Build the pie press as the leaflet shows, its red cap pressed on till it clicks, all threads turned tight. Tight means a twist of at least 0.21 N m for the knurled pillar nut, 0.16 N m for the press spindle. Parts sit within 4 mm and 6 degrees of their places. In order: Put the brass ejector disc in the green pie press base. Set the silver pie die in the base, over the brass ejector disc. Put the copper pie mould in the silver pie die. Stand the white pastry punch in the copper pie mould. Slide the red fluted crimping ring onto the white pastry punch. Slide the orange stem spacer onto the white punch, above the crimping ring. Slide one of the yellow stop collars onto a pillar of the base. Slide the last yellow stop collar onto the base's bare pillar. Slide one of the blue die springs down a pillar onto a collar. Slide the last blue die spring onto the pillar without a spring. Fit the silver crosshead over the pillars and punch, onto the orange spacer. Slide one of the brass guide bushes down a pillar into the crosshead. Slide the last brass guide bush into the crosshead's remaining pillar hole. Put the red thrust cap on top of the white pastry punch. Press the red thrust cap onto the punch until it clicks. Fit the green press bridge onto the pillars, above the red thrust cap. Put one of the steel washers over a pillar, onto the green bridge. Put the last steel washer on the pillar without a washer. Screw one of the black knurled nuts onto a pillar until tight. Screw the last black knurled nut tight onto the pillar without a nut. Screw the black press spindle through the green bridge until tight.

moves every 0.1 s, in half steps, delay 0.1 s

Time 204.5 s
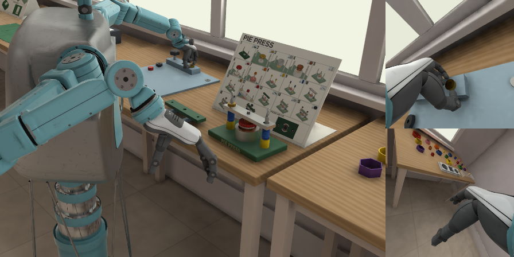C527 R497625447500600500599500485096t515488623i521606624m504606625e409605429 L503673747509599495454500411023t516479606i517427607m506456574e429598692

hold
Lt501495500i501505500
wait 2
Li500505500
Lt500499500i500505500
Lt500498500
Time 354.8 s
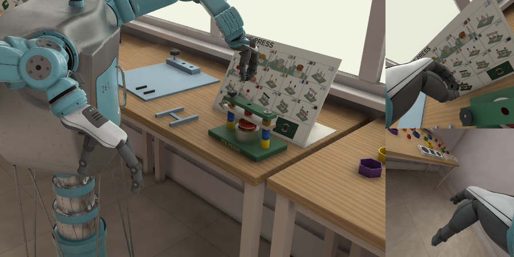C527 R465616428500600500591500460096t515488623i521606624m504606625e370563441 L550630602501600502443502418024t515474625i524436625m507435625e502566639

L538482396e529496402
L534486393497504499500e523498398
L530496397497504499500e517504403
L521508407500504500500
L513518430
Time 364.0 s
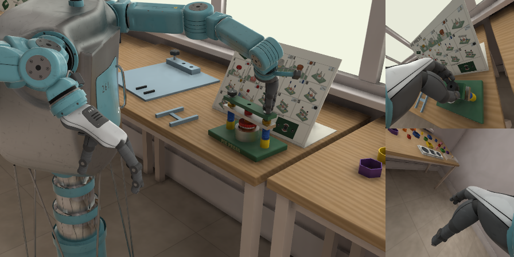C527 R465616427500600500592500460096t515488623i521606624m504606625e370563441 L560641566501600503478503402028t515476625i524433626m507432626e508585595

Lt500501500i500506500m500502499
Li499506500
Lt500495499i499502499m500503499
Lt501489497i499503498m499505498
L499500498500512500500t501486497i499504498m499506498
L500500500500548500500i499505498
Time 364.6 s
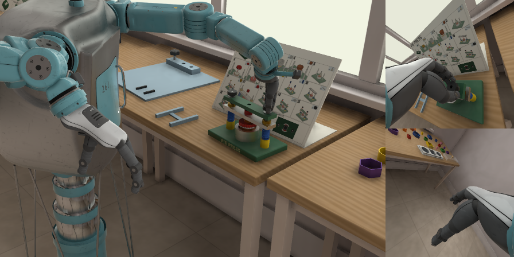C527 R465616428500600500592500460096t515488623i521606624m504606625e370563441 L561641566501600503478503402025t515475624i524436626m507434625e508585595

L500500500500582500500t500490498i499506498m500506498
L499500503500602500500e507470603
L499500503501608502500t500488498i499506499m500507498
L499500503499608503500t500486497i499506499
L499500503499610503500t499484496i499507498m500507497e484490606
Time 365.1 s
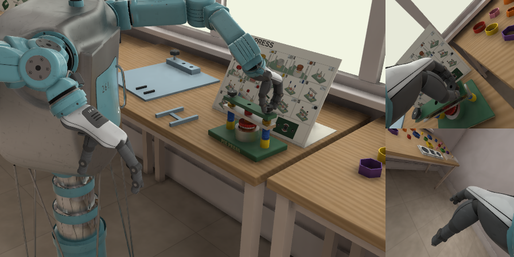C527 R465616427500600500592500460096t515488623i521606624m504606625e370563441 L560641566502600502420503440024t516475624i524437625m506435625e509579615

L499500503498610501500
L500500504500608500500e475498588
L500500504500600500500
L500500504498594501500e481498549
L502500506498586501500
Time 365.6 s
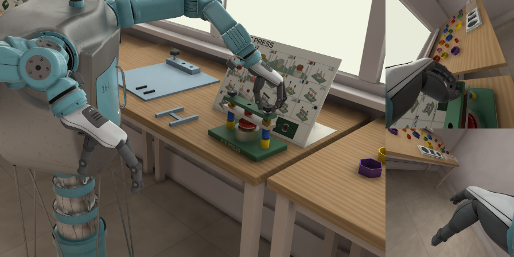C527 R465616427500600500591500460096t515488623i521606624m504606625e370563441 L560641565502600500408502540023t516474624i524436625m506434625e504578641

L502500506500578500500
L504500505500574500500
L506500504500574500500
L506498504498580501500e512568476
L506498504498584501500e516572455
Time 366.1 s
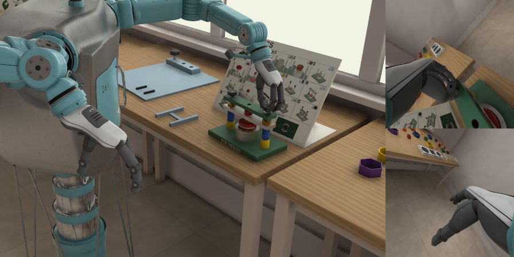C527 R465616427500600500592500460096t515488623i521606624m504606625e370563441 L559641566501600499457501590023t516474624i524436625m506434625e504587641

L506500504499586503500
L508500503501586502500t497486496i499508498
L505500502500572500500
L505500502498538501500
L504498500498512501500
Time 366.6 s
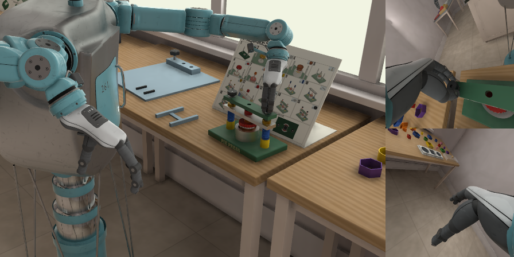C527 R465616427500600500592500460096t515488623i521606624m504606625e370563441 L559641566499600499522501597023t517473624i525436626m507434625e508594625

hold
hold
L502500499500500500500
hold
hold
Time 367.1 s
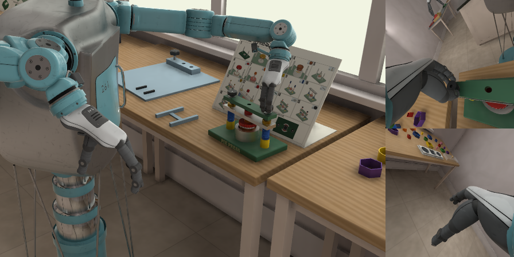C527 R465616428500600500592500460096t515488623i521606624m504606625e370563441 L559641566499600498528502596023t516473624i525436626m507434625e508593622

hold
L504500500501494502500t498491498i499505499m500506499
L506498500501486502500t500498500i500501500m500501500
L507500501502456499500t500501500i500499500m500499500
L504500500502424499500t500501500i500499500
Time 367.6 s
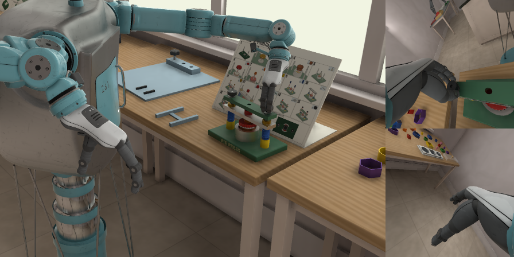C527 R465616427500600500592500460096t515488623i521606624m504606625e370563441 L560641566499600499521502598025t516474624i525436626m507433626e508594624

L501500502498410501500t500502500i499498500m500498500e473490593
L500500500498410501500t500503500i499498500m500498500
L502500499498412501500t500504500i499493499m500496499
L501502497498414501500t500502500i499494499m500496499
L497502499498418501500m500498500
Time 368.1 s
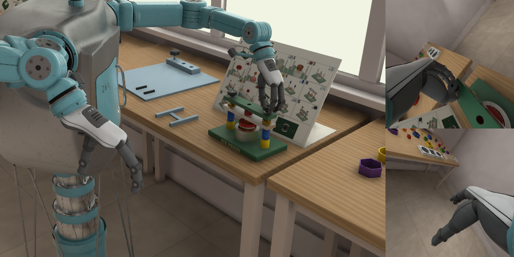C527 R465616427500600500591500460096t515488623i521606624m504606625e370563441 L560641566500600499447501585033t516478624i524430626m507429625e503590642

L497500499500416500500i500499500
L502500499499410498500i500501500
L504498498499404498500
L504500498499396498500
L501500497499390498500
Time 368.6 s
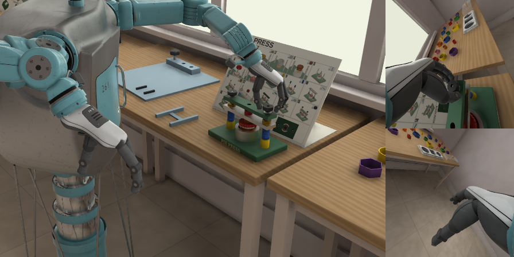C527 R465616428500600500592500460096t515488623i521606624m504606625e370563441 L560641566502600500402502520035t516478624i524428625m507428626e504586640

L501500497500388500500
L502500499500388500500e520504395
L500500500502388499500
L500500500503390501500
L499502498501398502500e496496389
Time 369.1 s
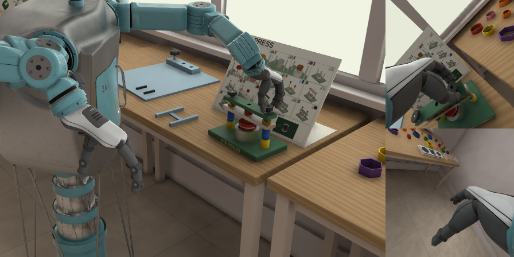C527 R465616428500600500592500460096t515488623i521606624m504606625e370563441 L561641566503600501430503428035t515478624i524428625m507428626e509588616

L499502498500406500500
L500498500502430499500
L498502501500464500500
hold
L500500500500500500500
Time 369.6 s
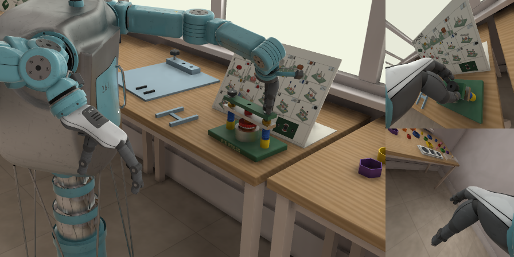C527 R465616427500600500592500460096t515488623i521606624m504606625e370563441 L560641566501600502484503401035t516478624i524428625m507428626e507589593

hold
hold
Lt500495500i500505500m500506500
hold
Lm500506500
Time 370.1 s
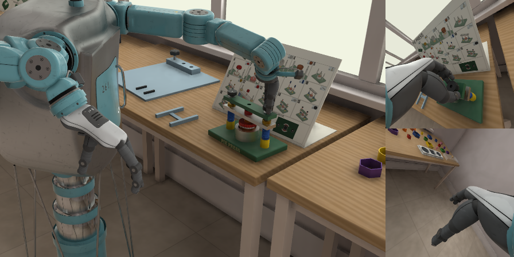C527 R465616428500600500591500460096t515488623i521606624m504606625e370563441 L560641566501600503483503401031t516476624i524430625m507431626e507589593

Lt499501500i500505500m500501500
Li500505500
hold
Lt500496499i499500500m499503499
Lt501489498i499503499m499506498
Lt501484496i499506498m499508497
Lt501484496i499508498m500509497
L500500500500520500500e504488526
L500500500500558500500i499508498
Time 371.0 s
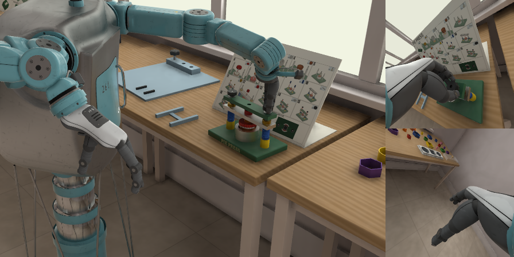C527 R465616427500600500592500460096t515488623i521606624m504606625e370563441 L560641566501600503482503402024t516474624i524435625m506434625e508588595

L500500500500586500500
L499500503500602500500
L499500503499608503500e500478612
L499500503499612503500
L499500503500614500500e483490608
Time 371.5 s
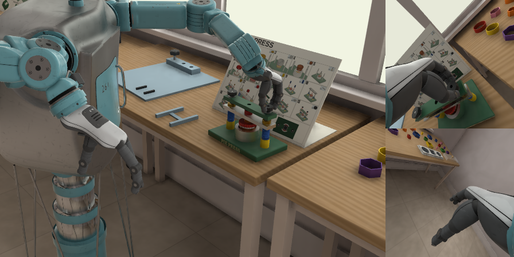C527 R465616427500600500592500460096t515488623i521606624m504606625e370563441 L560641566502600501421503439024t516474624i524436625m506435625e509584616

L499502503500614500500
L499502503498612501500t499484496e473498588
L501502502499604503500
L499502503501596502500e481494544
L502502504500588500500
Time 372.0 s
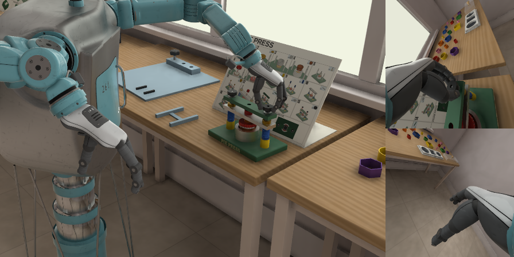C527 R465616428500600500591500460096t515488623i521606624m504606625e370563441 L560641566501600499409501542024t516474624i524436625m506434625e503582642

L502502504498582501500
L504500505498578501500
L506500504500580500500
L505500502500582500500e514554464
L505500502498584501500e518560443
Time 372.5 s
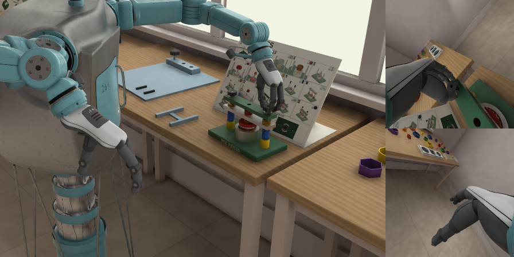C527 R465616427500600500592500460096t515488623i521606624m504606625e370563441 L560641566501600499462501593024t516474624i524435626m507434626e504590640

L505500502499584503500
L505502502501582502500
L505500502500572500500t497485496i498509497
L503500501500542500500
L503500501500514500500
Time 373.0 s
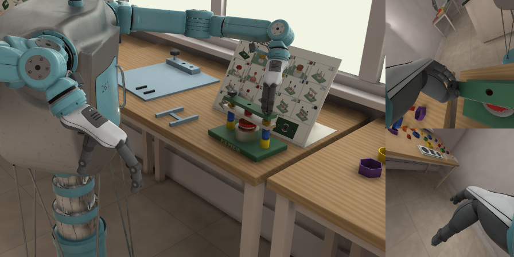C527 R465616427500600500591500460096t515488623i521606624m504606625e370563441 L560641566499600498530502595024t517473624i524435625m507434625e509594620

hold
hold
L500500500500500500500
hold
hold
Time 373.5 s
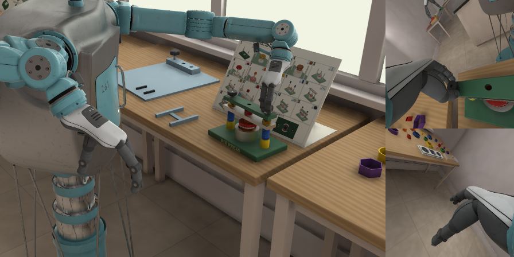C527 R465616427500600500592500460096t515488623i521606624m504606625e370563441 L559641566499600498533502594024t515473624i524435625m507434626e509594620

L502500499
L500500500500500500500
hold
hold
hold
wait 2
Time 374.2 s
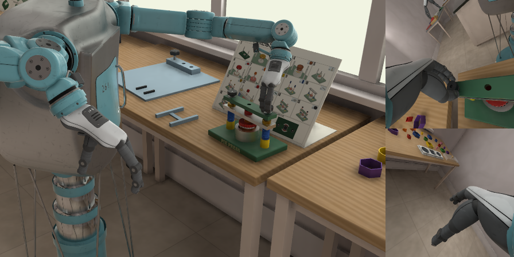C527 R465616428500600500592500460096t515488623i521606624m504606625e370563441 L559641566499600498533502594024t515474624i524435625m506434626e509594620

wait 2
Lt499486496i499508498
L503500501500496500500t499493499i499504499m500504499
L504500500501486502500t500501500i500499500m500499500
L507500501501460502500
L505500502500432500500t500501500i500498500m500498500
L501500502500418500500t500502500i500498500m500498500
L498500501500412500500t500503500i500497500m500496500e475486581
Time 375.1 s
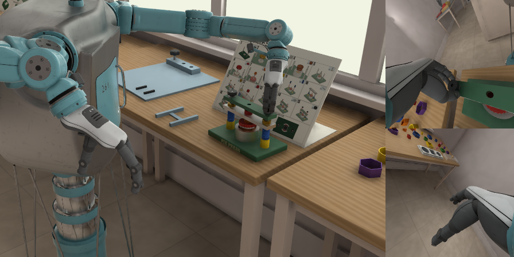C527 R465616427500600500592500460096t515488623i521606624m504606625e370563441 L560641566499600499499501600028t515475624i525432626m507432626e506596634

L497502499499412498500t500503500i499497500m500496500
L497500499497414499500m500497500
L497500499498414501500
L499500498498412501500i500499500
L501500497500408500500
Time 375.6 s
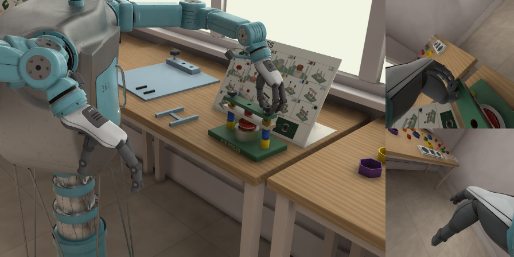C527 R465616428500600500592500460096t515488623i521606624m504606625e370563441 L560641566501600499428501570035t515478624i524429626m507428626e502590644

L501500497499404498500
L502498499499398498500
L502500499500392500500
L504500498500388500500
L502500499502388499500
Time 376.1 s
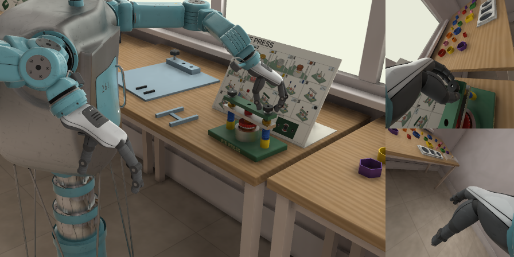C527 R465616428500600500592500460096t515488623i521606624m504606625e370563441 L560641566502600500401502487035t515478624i524428626m507428626e508591629

L500500500502388499500e515506388
L499502498502388499500e507496385
L499502498501392502500e500478383
L500500500501400502500e491478387
L500496500502432499500
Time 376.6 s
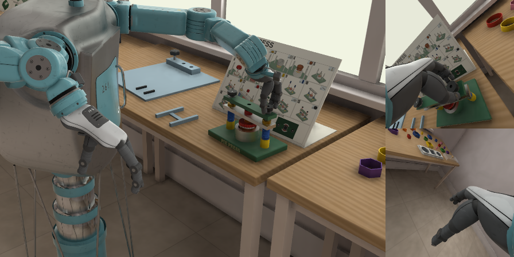C527 R465616427500600500592500460096t515488623i521606624m504606625e370563441 L560641566501600502457502410035t515478624i524428626m507428626e509588600

L498500501502472499500
L498502501500494500500
hold
L500500500t501498500i500502500m500503500
Lt501494500i500506500m500506500
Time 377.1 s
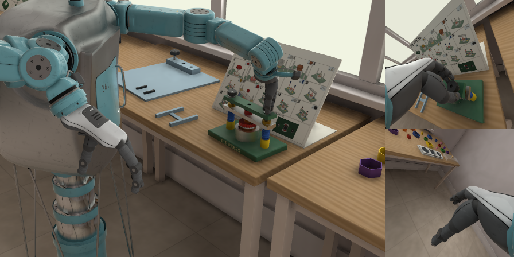C527 R465616428500600500592500460096t515488623i521606624m504606625e370563441 L560641566501600503478503403035t515478624i524428626m507428626e508589595

hold
Lt500495500i500506500m500506500
Lt500501500i500506500m500507500
Lt500498500i500502500m500502499
Lt501491498i499503499m500504498
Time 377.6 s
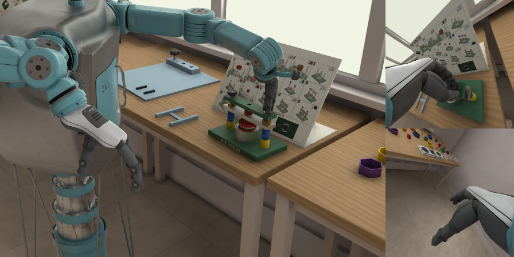C527 R465616428500600500592500460096t515488623i521606624m504606625e370563441 L560641566501600503477503403026t515476625i524435626m507435627e508589596

Lt501483496i499505498m499505497
L500500500500504500500t501481495i499507498m499508497
L502500499500532500500i499507498
L503500501500570500500i499509497m500509496e511484580
L501500502500596500500
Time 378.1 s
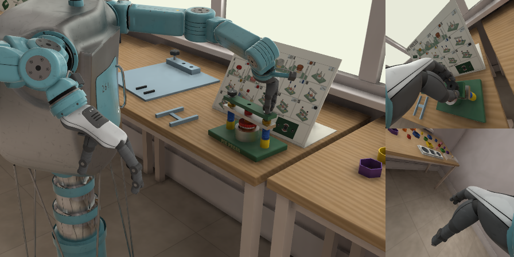C527 R465616427500600500592500460096t515488623i521606624m504606625e370563441 L560641566501600503462503407024t515474624i524435626m506434626e508588598

L499500503500606500500i499508498m500509497
L499500503498610501500e494482613
L499500503498612501500
L499500503498610501500
L501500502500610500500e475496592
